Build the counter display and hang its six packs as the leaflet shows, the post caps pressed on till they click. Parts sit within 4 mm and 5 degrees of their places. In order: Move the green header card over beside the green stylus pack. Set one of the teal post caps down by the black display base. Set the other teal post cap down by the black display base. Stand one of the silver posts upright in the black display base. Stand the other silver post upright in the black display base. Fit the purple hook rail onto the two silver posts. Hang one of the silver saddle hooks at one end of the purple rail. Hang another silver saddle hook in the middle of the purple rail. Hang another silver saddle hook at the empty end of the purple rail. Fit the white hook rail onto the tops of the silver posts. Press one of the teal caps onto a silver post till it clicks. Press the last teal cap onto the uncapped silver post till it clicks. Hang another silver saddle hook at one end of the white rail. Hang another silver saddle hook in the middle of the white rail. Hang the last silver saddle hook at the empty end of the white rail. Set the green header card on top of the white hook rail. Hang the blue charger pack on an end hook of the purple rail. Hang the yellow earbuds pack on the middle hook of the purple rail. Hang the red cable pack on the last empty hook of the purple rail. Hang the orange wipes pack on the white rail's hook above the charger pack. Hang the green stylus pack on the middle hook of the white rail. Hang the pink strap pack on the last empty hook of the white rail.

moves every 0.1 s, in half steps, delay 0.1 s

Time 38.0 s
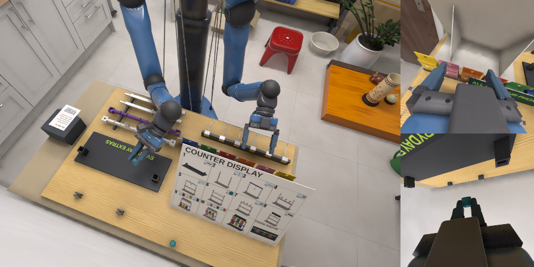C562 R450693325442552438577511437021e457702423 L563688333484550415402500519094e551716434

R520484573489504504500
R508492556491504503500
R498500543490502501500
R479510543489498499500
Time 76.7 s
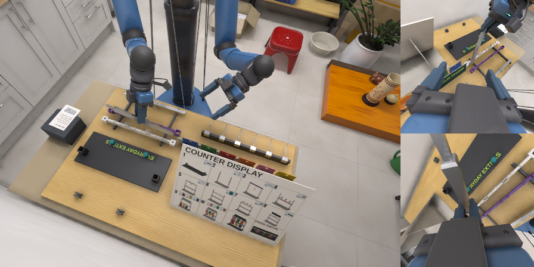C562 R454675354484589458446527580013e440660445 L514665366424556467461500592094e537672450

R519470437486478526500
R518472439486478526500
R518476439485476524500
R518480441487476523500
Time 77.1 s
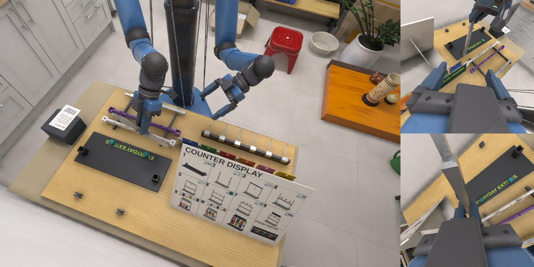C562 R458669339474581447429522567013e445654438 L514665365424556467461500592094e537672450

R519482443487476523500
R521484442487476523500
R521484444487474523500
R520486447487474523500
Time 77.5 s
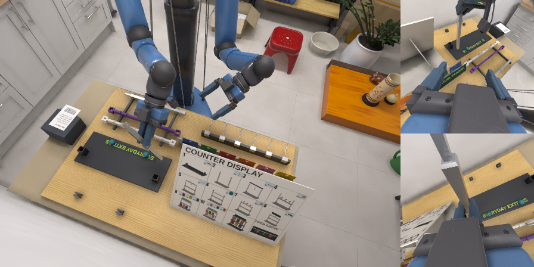C562 R462665326471570435415512551013e449649434 L514665366424556467461500592094e537672450

R516494453488478521500
R514504461489484516500
R509514476492490509500
R503522491497494503500
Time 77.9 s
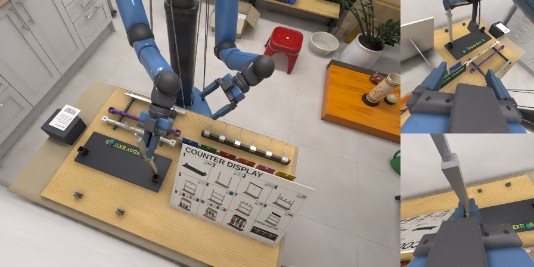C562 R466664315472559424407501536013e451646431 L514665366424556467461500592094e537672450

R499516498
R499506503500500500500
R499500503
hold
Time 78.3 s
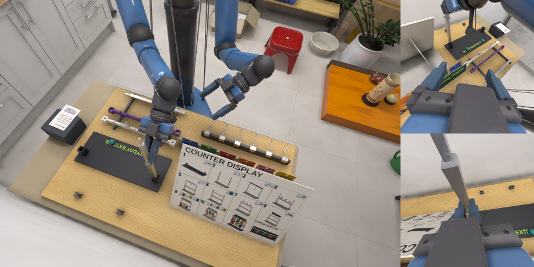C562 R466667314473557423406500533013e450646431 L514665365424556467461500592094e537672450

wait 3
R500500500
R500504500
R499508498
R500510500
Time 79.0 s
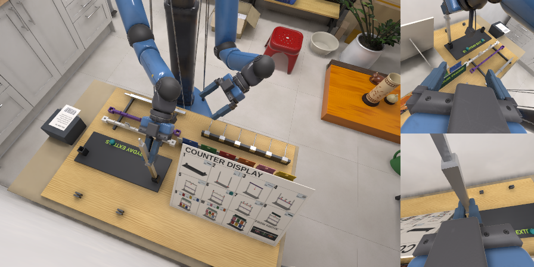C562 R466668314473558423406500534013e450646431 L514665366424556467461500592094e537672450

R500510500
R500510500
R500510500
R498510501498500501500
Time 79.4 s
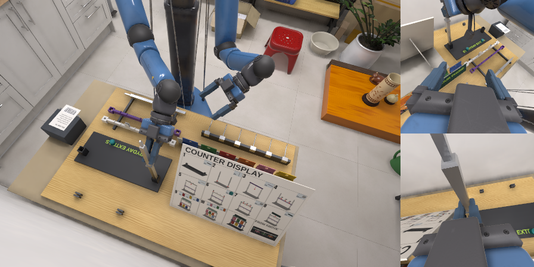C562 R466670313473558423406500533013e450646431 L514665366424556467461500592094e537672450

R500512500
R500510500
R500508500
R500510500
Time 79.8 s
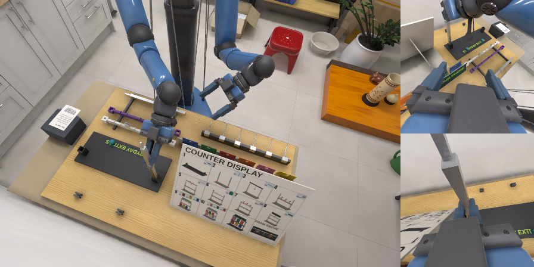C562 R466673314473558423406500533013e450647432 L514665366424556467461500592094e537672450

R499510498
R499510498
R497508499498500501500
R498510501
